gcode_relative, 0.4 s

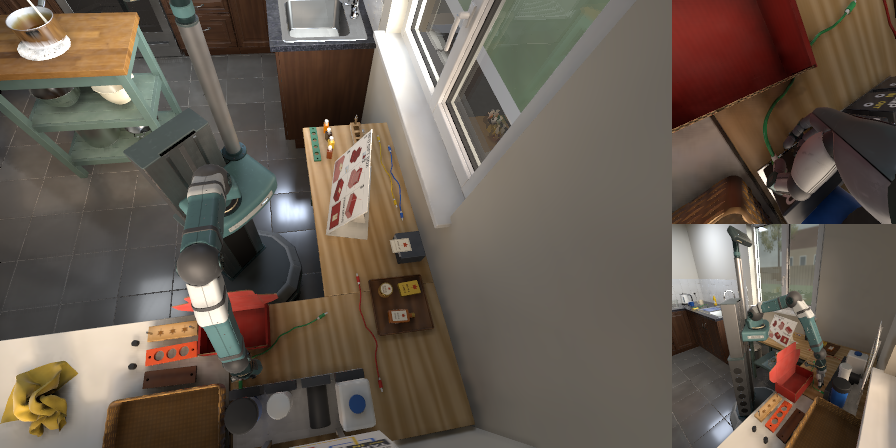R 470 -379 817, -11 -66 -75, 44 64 -63, 10, tips 17 29 107, 18 65 107, 6 44 70. Base. Camera 661 -209 2037, -23 38 -89, 78 63 6

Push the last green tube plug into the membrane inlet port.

G91 G1 X24.4 Y72.5 Z52.7 A2.7 B-3.8 C-10.2 S13.8
M100 (thumb) 0.4 1.1 -0.7
M100 (index) -0.2 -1.1 0.5
M100 (middle) 0.0 -0.1 4.4
